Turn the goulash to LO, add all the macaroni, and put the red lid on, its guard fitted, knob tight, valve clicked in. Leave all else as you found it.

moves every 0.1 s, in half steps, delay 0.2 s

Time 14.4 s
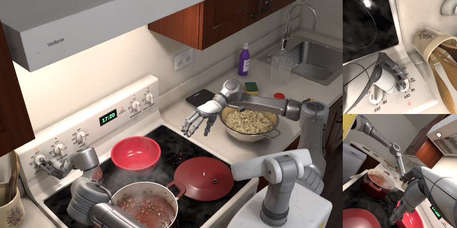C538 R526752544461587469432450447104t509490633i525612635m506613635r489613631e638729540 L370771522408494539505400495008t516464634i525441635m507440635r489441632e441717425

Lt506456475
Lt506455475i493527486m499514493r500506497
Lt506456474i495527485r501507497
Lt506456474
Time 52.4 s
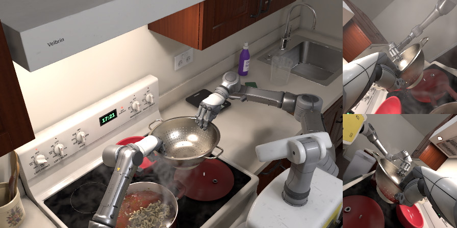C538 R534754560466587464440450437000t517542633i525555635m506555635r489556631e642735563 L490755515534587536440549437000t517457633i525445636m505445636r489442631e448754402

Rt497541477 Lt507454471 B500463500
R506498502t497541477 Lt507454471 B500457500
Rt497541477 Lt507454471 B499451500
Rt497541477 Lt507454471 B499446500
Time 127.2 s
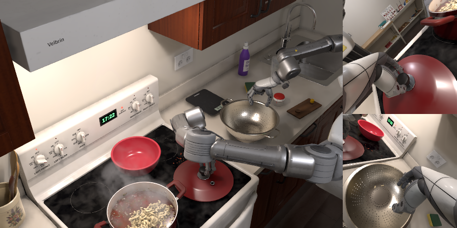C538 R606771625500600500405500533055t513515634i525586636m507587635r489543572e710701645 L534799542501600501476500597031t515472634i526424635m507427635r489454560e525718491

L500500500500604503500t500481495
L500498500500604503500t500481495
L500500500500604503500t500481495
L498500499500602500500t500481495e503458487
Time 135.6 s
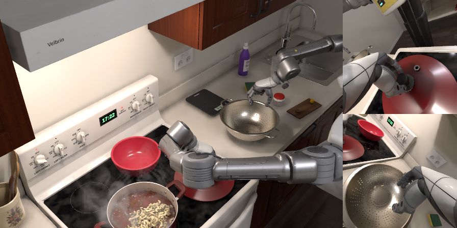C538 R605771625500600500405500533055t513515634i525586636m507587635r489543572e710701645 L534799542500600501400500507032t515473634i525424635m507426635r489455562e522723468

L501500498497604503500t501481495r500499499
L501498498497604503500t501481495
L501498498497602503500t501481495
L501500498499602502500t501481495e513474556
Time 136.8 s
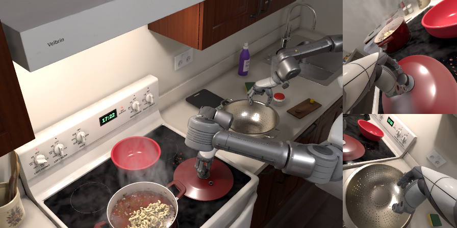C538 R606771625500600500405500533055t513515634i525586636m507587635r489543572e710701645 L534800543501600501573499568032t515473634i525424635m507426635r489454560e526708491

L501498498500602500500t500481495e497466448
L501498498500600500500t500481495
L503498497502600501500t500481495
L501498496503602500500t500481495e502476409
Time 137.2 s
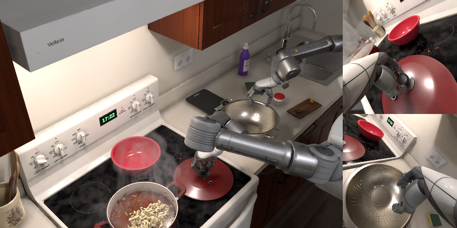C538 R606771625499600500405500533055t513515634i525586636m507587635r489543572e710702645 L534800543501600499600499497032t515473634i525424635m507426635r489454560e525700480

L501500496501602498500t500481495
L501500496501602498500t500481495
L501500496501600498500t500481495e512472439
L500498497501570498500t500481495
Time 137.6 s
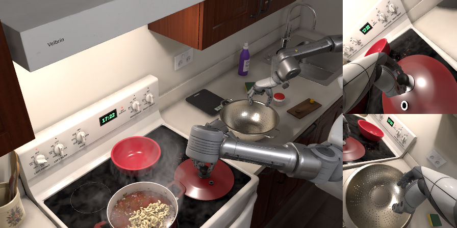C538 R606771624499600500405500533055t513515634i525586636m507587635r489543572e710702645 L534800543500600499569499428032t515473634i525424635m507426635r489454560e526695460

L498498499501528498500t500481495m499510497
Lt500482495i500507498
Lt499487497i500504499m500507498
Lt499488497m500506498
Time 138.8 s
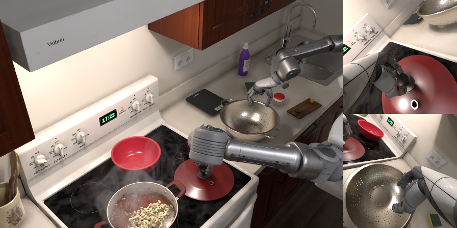C538 R605771624499600500405500533055t513515634i525586636m507587635r489543572e710701645 L534800542501600499544499410036t514476634i525422635m506424635r489454560e528691457

Lt499505500i500496500m500494500r500503507
Lr500502507
Lr500501506
hold
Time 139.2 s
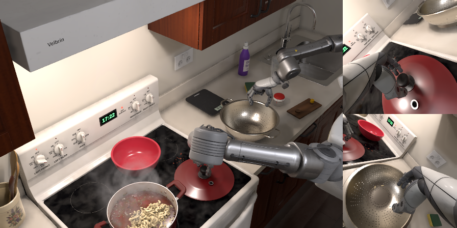C538 R605771625500600500405500533055t513515634i525586636m507587635r489543572e710701645 L534800543501600499544499410049t513482634i525416635m506416635r489457567e528691457

L501500498500470500500
L501500498500428500500
L503498500502404501500e486532562
L504498501500398503500
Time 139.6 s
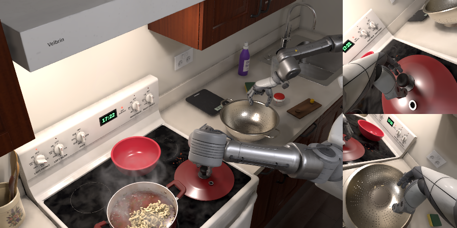C538 R605771624500600500405500533055t513515634i525586636m507587635r489543572e710701645 L534800542502600500572499430050t513482634i525416635m506416635r489456571e527695458

L503498503499396502500
L502498501499396502500e498526598
L501498498499398502500
L503498497499398502500
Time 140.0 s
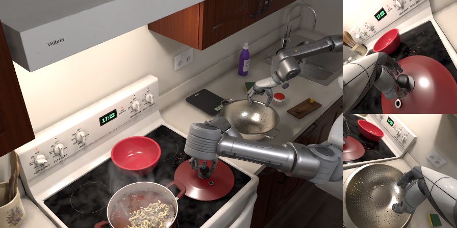C538 R606771625500600500405500533055t513515634i525586636m507587635r489543572e710702645 L534800543501600501600499491050t513482634i525416635m506416635r489456571e525701476

L504500498497398500500
L503500500497398500500e506538561
L501500498499396502500
L501498498500398500500
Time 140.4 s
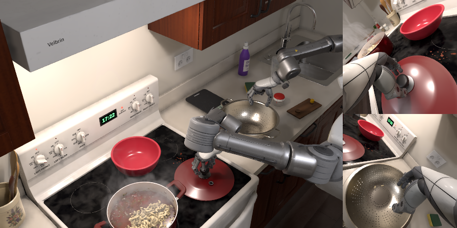C538 R606771625499600500405500533055t513515634i525586636m507587635r489543572e710701645 L534800543500600501571499570050t513482634i525416635m506416635r489456571e526708490

L503500497498400499500e505520525
L501500496500398500500
L500498500500398500500e497526497
L501498498501400498500
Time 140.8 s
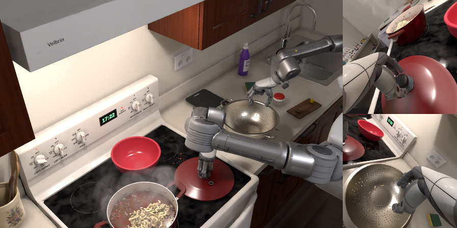C538 R606771625499600500405500533055t513515634i525586636m507587635r489543572e710701645 L534800543499600500511500599050t513482634i525416635m506416635r489456571e526713494

L501500498503400500500
L500500497501398498500
L500498497501398498500
L500500497502400501500
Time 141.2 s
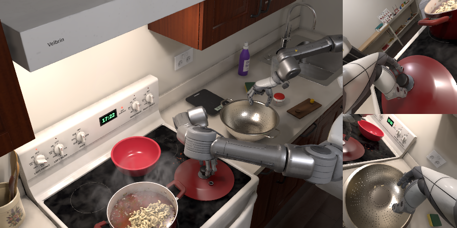C538 R606771625499600500405500533055t513515634i525586636m507587635r489543572e710701645 L535800543500600500431500572050t513482634i525416635m506416635r489456571e524720488

L501500496503400500500
L501498496503398500500
L501498498503398500500
L501498498503398500500
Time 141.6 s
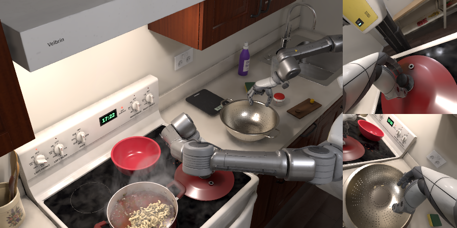C538 R605771625499600500405500533055t513515634i525586636m507587635r489543572e710701645 L534800543499600499401499514050t513482634i525416635m506416635r489456571e522723472

L501498498503398500500
L503498497503398500500
L503498497504398501500
L501498498503400503500
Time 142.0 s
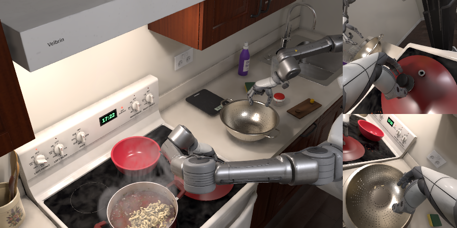C538 R605771624499600500405500533055t513515634i525586636m507587635r489543572e710701645 L534800543500600498420499440050t513482634i525416635m506416635r489456571e523721453

L503496500504430501500e510464467
L506496500504472501500
L503498500
hold
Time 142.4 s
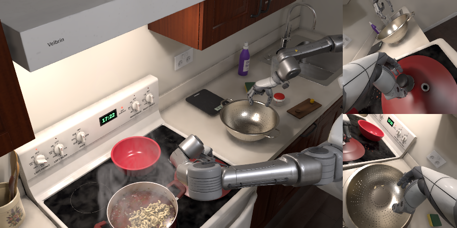C538 R606771624499600500405500533055t513515634i525586636m507587635r489543572e710701645 L535800543500600499459499409050t513482634i525416635m506416635r489456571e525714444

Lt500499500m500501500
Lt501496500i500504500m500504500
L504496498500500500500t501495500m500505500
Li500504500m500505500
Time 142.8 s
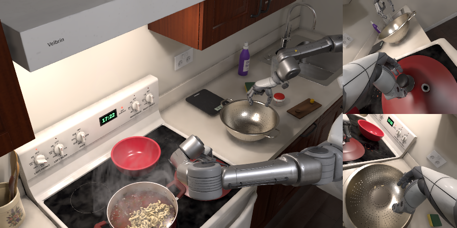C538 R605771624500600500405500533055t513515634i525586636m507587635r489543572e710701645 L534800543500600500459500409047t513481634i525417635m506418635r489456571e525714444

Lt501496500i500504500m500505500
Li500504500m500505500
Lt500501500i500504500m500505500
Li500504500m500505500
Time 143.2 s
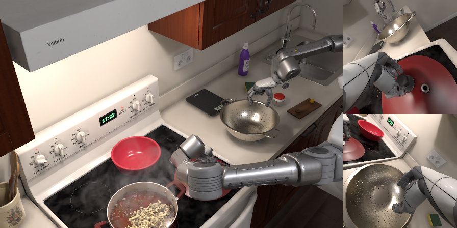C538 R605771624500600500405500533055t513515634i525586636m507587635r489543572e710701645 L535800543500600499459500409036t514477634i525423635m506425636r489456571e525714444

Li500504500m501500500
Li500504500
Lt500499500i500499500m500502499
Lt501490498i500503499m500506498r500500499
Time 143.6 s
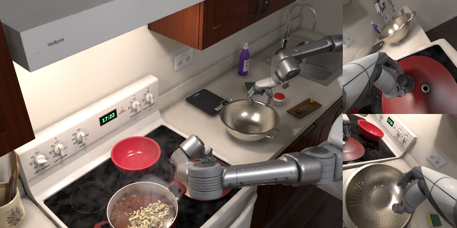C538 R605771625500600500405500533055t513515634i525586636m507587635r489543572e710701645 L535799543500600500459500409036t514478634i526427635m507426636r489456571e525714444

L501500498500502500500t501484497i499506498m499509497r500500497
L501500498500532500500t501485497i499507498
L501500498500576500500t501485497m500509497r500500497
L501500498500600500500t501484496i499508498m500509497r500500497
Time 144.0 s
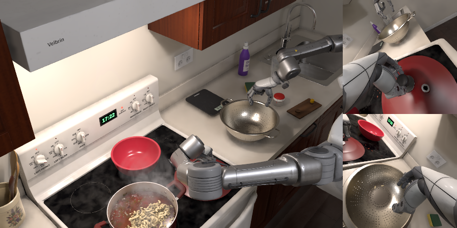C538 R606771624499600500405500533055t513515634i525586636m507587635r489543572e710701645 L535800543500600499450499413032t514476634i525427635m506428635r489456568e525716445

L502500501500608500500t501482496i499509498m500510497r500500497
L502500501499610502500t501480495i499510498m500511496r500499497
L502500501499608502500t501480495r500499497
L503500500499608502500t501480495r500499497e497504608
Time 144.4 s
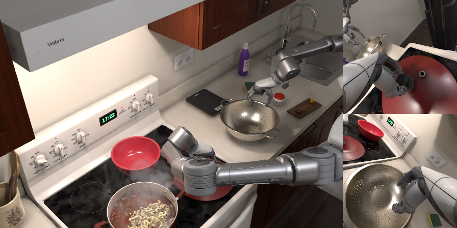C538 R605771624500600500405500533055t513515634i525586636m507587635r489543572e710701645 L534800543500600501401500484032t514475634i526427635m507428635r489456564e522723461

L503500500499608502500t501480495m499511496r500499497
L501500498497610503500t501480495
L501500498497610503500t501480495r500499499
L503500500497608503500t501480495r500499499
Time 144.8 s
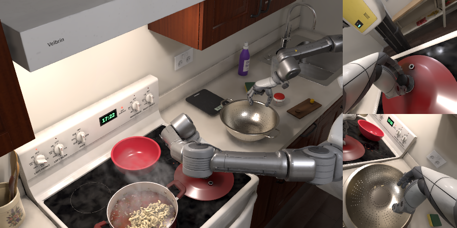C538 R605771625500600500405500533055t513515634i525586636m507587635r489543572e710701645 L535800543500600501421499561031t514475634i526428635m507428635r489455561e523723480

L502500501497608503500t501480495
L500500500499610502500t501480495e514468551
L501500498500610503500t501480495
L501500498500608503500t501480495
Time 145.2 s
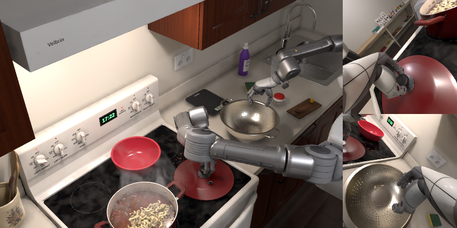C538 R606771625500600500405500533055t513515634i525586636m507587635r489543572e710701645 L535800543501600501491499600031t514475634i526428635m506428635r489454560e525718492

L501500498500608503500t501480495
L500500497500610503500t500480495
L500500497499610502500t500480495
L501500498500610500500t500480495e501456474
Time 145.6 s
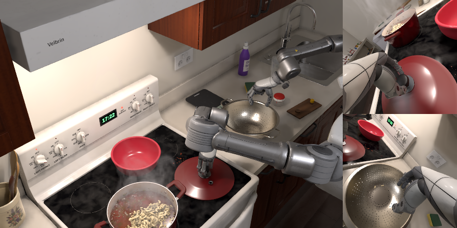C538 R606771625499600500405500533055t513515634i525586636m507587635r489543572e710701645 L535800543500600501559499581031t514475634i526428635m506428635r489454560e526710493

L501500498502608501500t500480495
L501500496502576501500t500480495
L501498496500532500500t500480495
Lt500480495
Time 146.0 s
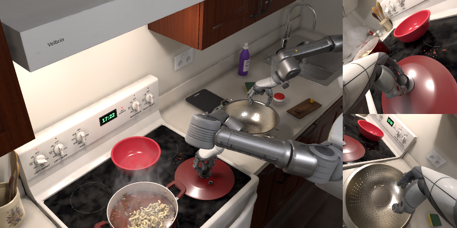C538 R606771624499600500405500533055t513515634i525586636m507587635r489543572e710701645 L535800543500600500598500520031t514475634i526428635m506428635r489454560e526702486

Lt500480495
Lt500480495
Lt500480495
Rt500503500i500497500m500497500 Lt500488498i499506499m500506498
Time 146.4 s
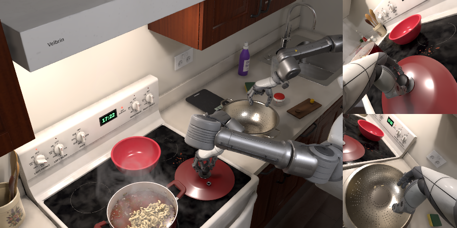C538 R606771625500600500405500533055t513515634i525586636m507587635r489543572e710701645 L535800543500600500598500519031t514475634i526428635m506428635r489454560e526701485

Rt501506500i500493500m500494500 L501500498t500498500i500501500m500501500
Rt501509500i500491500m500491500 Lt500501500i500499500m500499500
Rt502510500i500490500m500490500
Rt502511500i500489500m500489500 Li500499500m500499500
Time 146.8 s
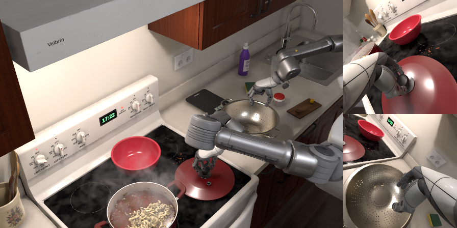C538 R606771625499600500405500533040t514522634i525578636m507579635r489543572e710701645 L535800543500600500598500519035t514477634i526426635m506427635r489454560e526701485

Rt502510500m500489500 Lt500501500i500499500m500499500
Rt501508500i500494500m500495500 Lt499504500i500496500m500496500
Rt501503500i500495500m500495500 Lt499508500i500491500m500489500r500502504
Ri500498500m500499500 Lt499506500r500503507
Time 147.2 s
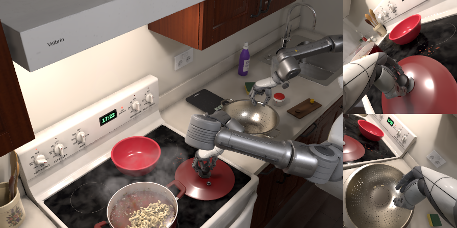C538 R606771625499600500405500533018t516534634i526568636m507568635r489543572e710701645 L535800543501600500598500519040t514480634i526423635m506424635r489454560e526702485

Rt500504499i500496499m500496499r500500499 Lt500502500m500495500r501503507
Rt500499500i500499500m500499500r500501500 Lt500498500r500501506
Rt500502500i500499500m500499500 Lr500500504
R498498487t500500501i500501500 L501498498500484500500r500499503
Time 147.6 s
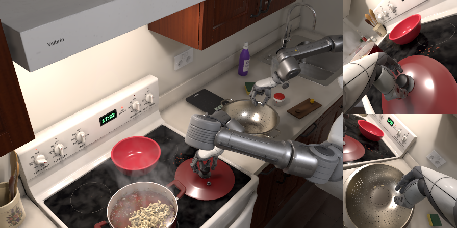C538 R606771625499600500405500533014t516535634i526565636m507566635r489544571e710701645 L535800543501600500598500519050t513483634i526417635m506416635r489457569e526702485

R490500462500500503500t500501500 L500498497500446500500
R480502438502500504500r500499500 L500500497500414500500r500500501
R471504420503500505500 L501502498500400500500
R466502410502500507500 L501500498500398500500
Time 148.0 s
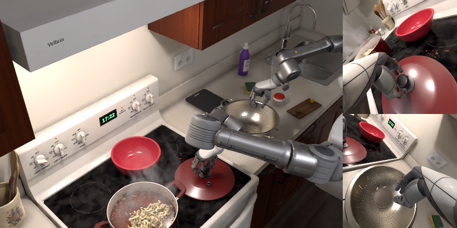C538 R602772615497600500406497533014t516536634i526566635m507566635r489543572e705702646 L535800543500600500579499561049t513482634i526417635m506416635r489456571e526705490

R467502406502500507500 L500500497500398500500
R470502406503500505500 L501500496500400500500
R470502406502500507500 L503500497500400500500e497534503
R470502406503500508500 L501498498500400500500
